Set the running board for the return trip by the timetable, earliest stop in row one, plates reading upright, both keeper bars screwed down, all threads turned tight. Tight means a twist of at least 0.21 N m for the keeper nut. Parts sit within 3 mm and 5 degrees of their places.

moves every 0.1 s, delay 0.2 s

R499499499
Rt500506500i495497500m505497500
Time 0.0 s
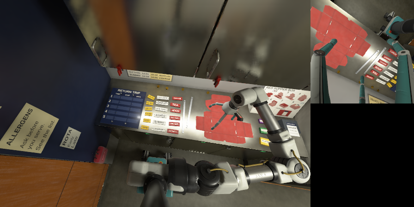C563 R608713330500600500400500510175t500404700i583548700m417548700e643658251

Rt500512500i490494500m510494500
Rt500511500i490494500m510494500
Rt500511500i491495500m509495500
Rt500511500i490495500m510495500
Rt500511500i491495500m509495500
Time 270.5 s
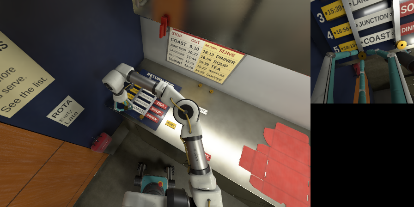C563 R449694340500600501552501415033t500477699i520512699m480511700e530620300

R499499499500425500500
R500499499500424500500
R500499499500424500500
R499499499500424500500e499506502
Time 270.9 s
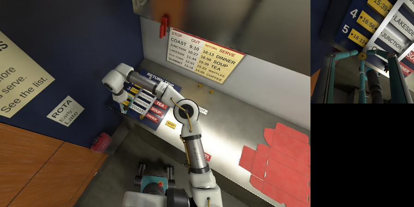C563 R449694340500600500597500475033t500477699i520512699m480511700e530624302

R499499499501424500500
R499499499501424500500
R499499498500424499500
R500499499500425499500
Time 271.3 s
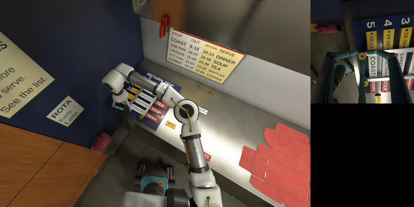C563 R449694340499600500574500567033t500477699i520512699m480511700e530625302

R500499499500425499500
R500499499500424500500
R499499499500424500500
R499499499500428500500
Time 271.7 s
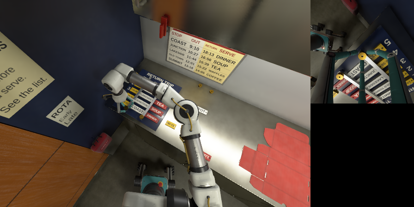C563 R449694340500600500506500600033t500477699i520512699m480511700e530628303

R499499499500449500500
R499499499500472500500
R500499499
hold
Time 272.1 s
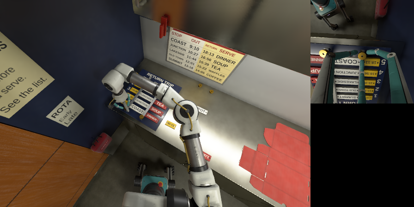C563 R449694340500600500437500578033t500477699i520512699m480511700e530630303

hold
hold
Rt500505500i496497500m505497500
hold
Rt500505500i496498500m505497500
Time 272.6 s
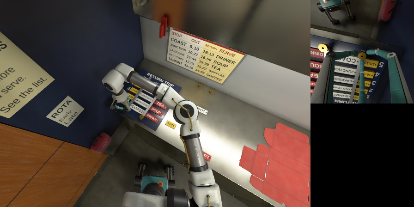C563 R449694340500600500434500575030t500478699i519511699m481510700e530630303

Rt500505500i496498500m501500499
Rt500502499i497498499m505498498
Rt500505498i492495497m510494496
Rt500507497i490494496m513493496
Rm511493497
R499499498500513500500
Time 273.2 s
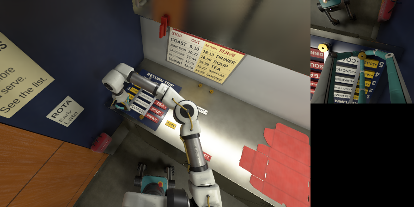C563 R449694340500600500434500575022t500483699i515509699m484509699e530630303

R499499498500535500500
R499500498500555500500
R499500499500566500500e499494498
R499500499500571500500t500507498i490495497m511492496
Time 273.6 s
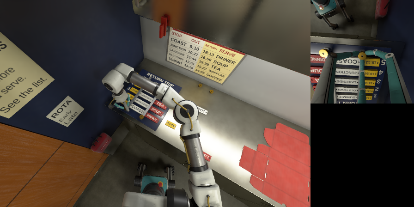C563 R449694340500600500460500592022t500483699i515509699m484509700e530629303

R499500499500572500500
R499500499500572500500m510492496
R499500499500572500500
R499500499500573500500
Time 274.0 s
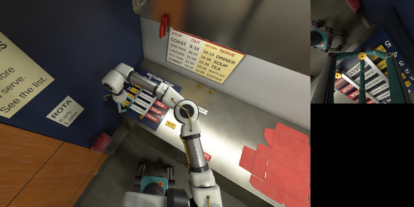C563 R449694340500600500541500591022t500483699i515509699m485509700e530627302

R499500499500573500500
R499500499500573500500t500508498i489495496m511492496
R499500499500572500500t500509497i487494495m513491495e499493497
R499500499500572500500t500510497i486493495m514490495
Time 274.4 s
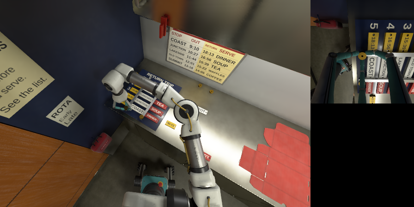C563 R449694340500600500595500530022t500483699i515508699m485509700e530625302

R499500499500572500500t500508498i487495496m511491496
R499499499500560500500t500507498i489496496m510492496
R499499499500538500500t500506498i490496497m509492496
Rm509492497
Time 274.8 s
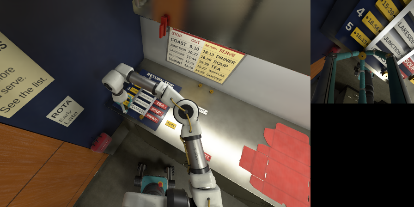C563 R449694340500600500588500452022t500483699i516508699m485509700e530622301

Rt500507498i488497496m509491496
Rt500508498i486496496m510491496
Rt500509497i484495495m512492495
Rt500510497m513492495
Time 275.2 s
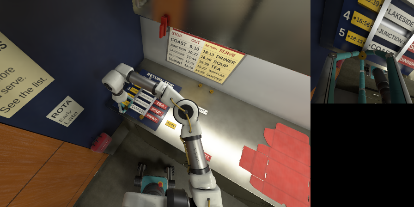C563 R449694340500600500579500439021t500483698i516508699m485507699e530622301

R500500499501502500500t500513496i480493493m517491494
R500499499501513500500t500521493i469486487m528484488
R500499499500524500500t500526489i463483482m534481483
R500499500500530500500t500526489i462482482
R500499500500530500500
R500499500500526500500t500525490
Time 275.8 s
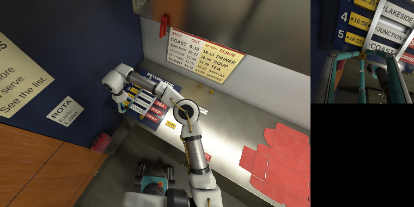C563 R449694340500600500569500427020t500485698i516508699m486507699e530621300

R500499500500523500500
R501499500500519500500i462484482
R501499500500516500500
R501499500500513500500i460485482m532478484
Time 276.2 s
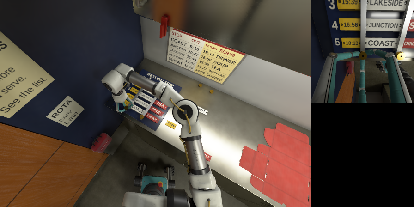C563 R449694340500600500544500410020t500485698i517507699m487509699e529620300

R501499499500512500500
R501499499501510500500
R501499499501509500500i459486482m531478484
R501499499501508500500
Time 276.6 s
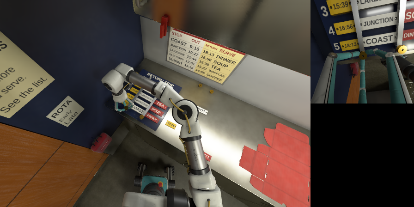C563 R449694340500600500530500405020t500485698i517507699m488509699e529620300

R502499500500508500500i459488482
R502499499500508500500
R502499499500508500500
R502499499500508500500t501524491i458488481m530477484
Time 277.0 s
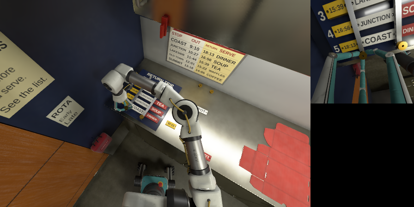C563 R449694340500600500521500402020t500485698i517507699m488509699e529620300

R502499499500509500500
R502499499500509500500
R501499499500508500500t501524491i457489481
R502499499500508500500
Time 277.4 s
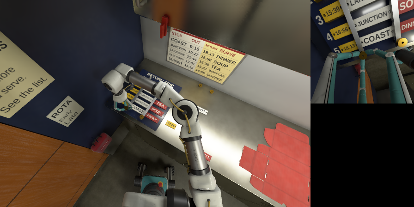C563 R449694340500600500513500401020t500485698i517507699m488509699e529619299

R502499499500508500500
R502499499500509500500t501524491i456490481m529476484
R502499499501509500500e499496499
R502499499501509500500t501524491i456491481m529475484
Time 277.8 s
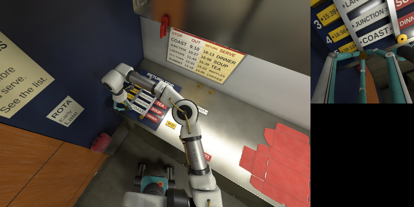C563 R449694340500600500505500400020t500485698i517507699m488509699e529619299

R502499498500508500500t501524491i456491480
R501499498500508500500t501524491i455492480
R501499499500508500500t501524491
R501499498500509500500t501524491
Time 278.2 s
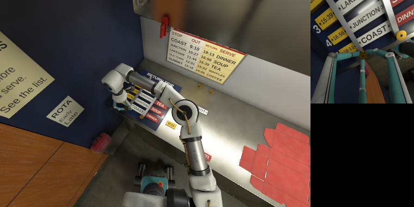C563 R449694340500600500495500400019t500485698i517507699m488509699e529618299

R502499498500509500500t502524491i455493480
R502499498500509500500t502524491i454493480m528475484
R502499498500508500500t502524491
R502499498500506500500t502524491
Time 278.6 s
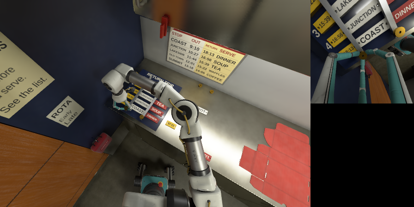C563 R449694340500600500487500401020t500485698i517507699m488509699e529617298

Rt502524491i454494480
Rt502524491
Rt502524491
Rt502524491i454494479
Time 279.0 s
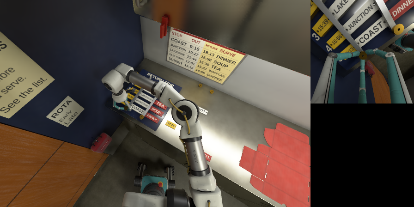C563 R449694340500600500482500402020t500485698i517507699m488508699e529617298

Rt502524491
Rt501512496i478493492m515487493
Rt500499500i500499500m501500500
R501499498500502500500i501500500m499501500
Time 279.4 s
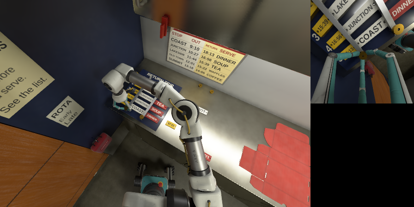C563 R449694340500600500482500402021t500484698i518508699m487508699e529617298

Rt500499500i500501500m498501500
R502493499t500499500i501502500m499500500
R503483499t500499500i502502500m499500500
R516475502501504500500t500493500i504503500m493503500
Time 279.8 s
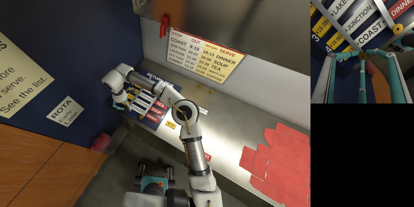C563 R449693340500600500481500402026t500481698i519509699m484510700e529617298

R537474507502510500500t500493501i503503500m492504500
R559481512502515499500m494503500
R574489516502519499500m499500500
R581495518502521499500i500501500
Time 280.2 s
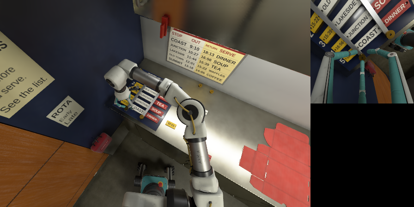C563 R462686343500600502469502405040t500474699i523512699m476514700e538612298

R583498518502522499500
R583499518502522499500t500499500e560493489
R583499518503522499500
R582499517503522499500
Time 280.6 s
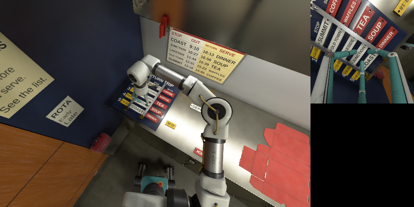C563 R486685349501600504449504414039t500474699i522513699m477513700e559609295

R582499517503522499500
R582499518503522499500
R583499518503522499500
R582499518503521500500
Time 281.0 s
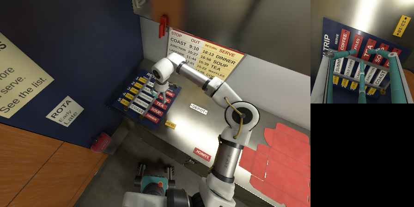C563 R518685357504600507426508433040t500473699i522513699m477513700e577608290

R583499518503521500500e540507482
R583499518503522500500e536507482
R583499518504522500500e533508483
R582499518504522500500e529509485
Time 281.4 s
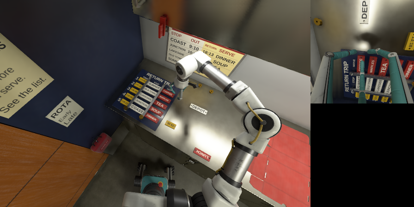C563 R543685363505599509413509451040t500473699i522513699m477513700e592609283

R582499518504522500500
R582499518504522500500e525519491
R583499518504522501500e523524495
R580503517504521501500e520523495
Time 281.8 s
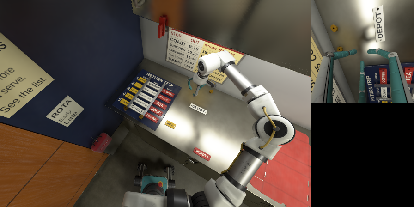C563 R571686370506599512404509475040t500473699i522513699m477513700e601613279

R575509515504519501500
R559516511503515500500
R536524507502510499500
R516524504
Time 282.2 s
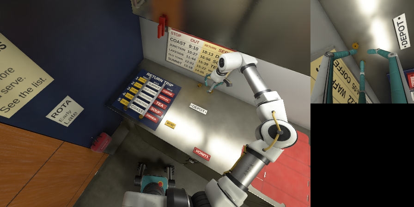C563 R596689376507599514400508498040t500473699i522513699m477513700e607620277

hold
hold
R499500498501500500500
hold
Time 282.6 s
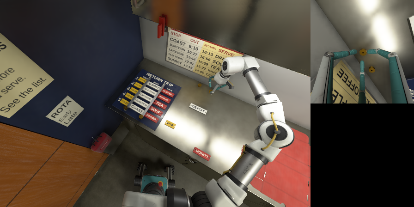C563 R601695378509598515400509502040t500473699i522513699m477513700e608623278

hold
R498505500t500502500i499499500m501499500
R498511501t500504500i495497499m505497499
R499516501t500501500i499500500m501500500
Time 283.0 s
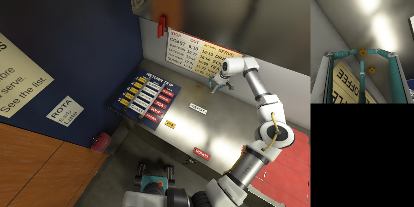C563 R601696378509598515400508502038t500475699i522513699m478513699e609623277

R499515500
R499511499
R499508498m499500500
Ri501500500
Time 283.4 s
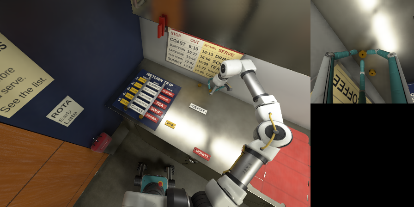C563 R601701378509598515400508502036t500475699i521513699m479513699e609626278

hold
hold
Rt500502500i499499500m502499500
Rt500504500i497498500m504498500
Rt500504500m504498500
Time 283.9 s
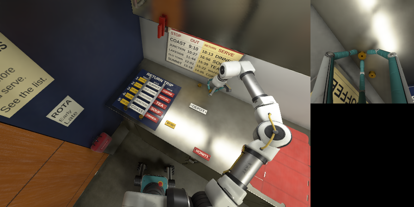C563 R601702378509598515400508502036t500475699i521512699m479512699e609626278

Rt500504500i497498500m504498500
Rt500504500i497498500m504498500
Rt500499500i501500500m501500500
Rt500504499i496497499m505497498
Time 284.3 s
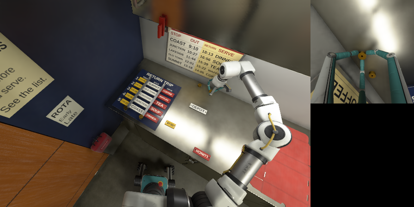C563 R601703378509598515400508502026t500481699i517510699m484510700e609626278

Rt500504499
hold
hold
Ri495498499m505497499
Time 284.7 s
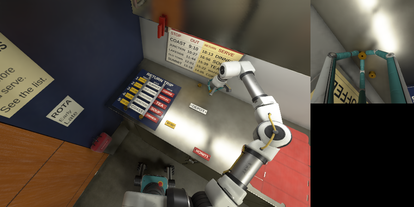C563 R601703378509598515400508502024t500482699i516509699m485509699e609626278

Rt500504499
R498498499
Ri495497498
Rm506497498
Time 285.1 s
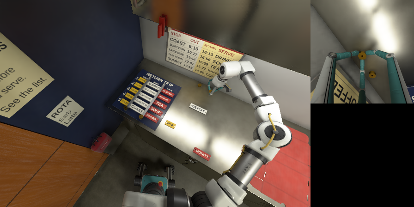C563 R601703378509598515400508502024t500482699i516510699m485509699e609626278

hold
Ri494497498
Rm506496498
Rt500504499
R499492499i494496498m507496498
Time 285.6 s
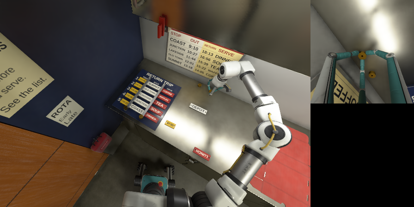C563 R601702378509598515400508502023t500482699i516509699m485509699e609626278

R499482499t500505499
R497468498499494499500i493496498
R493456496497484497500
R488456495495469495500
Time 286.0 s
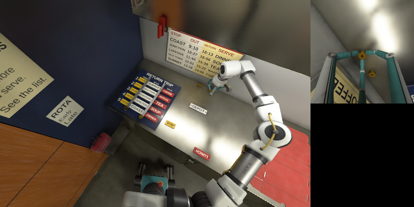C563 R601698378509598515400509501023t500482699i516509699m485509699e608625278

R483466493494454493500t500505498
R479481492492444492500m507496497e491493504
R478491491491438492500
R477495491491436492500
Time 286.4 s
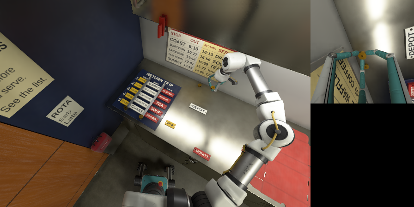C563 R597687377509599513408513464023t500482699i516509699m485509699e606620278

R478497491491435493500
R478498491491436494500
R478499491490436494500
R477499491491435495500
